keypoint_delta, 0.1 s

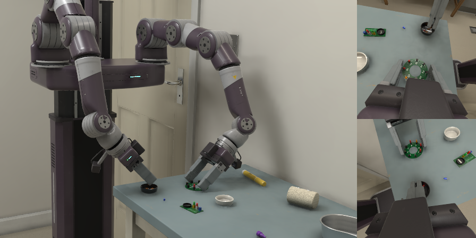R -65 458 1324, 64 74 22, 32 0 -95, 4. L 69 475 1364, -63 70 -34, -47 0 88, 69. Camera 493, 1 21 98, 100 -4 0

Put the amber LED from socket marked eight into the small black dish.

R500501500496500514505500486 L500501500501500496497500504
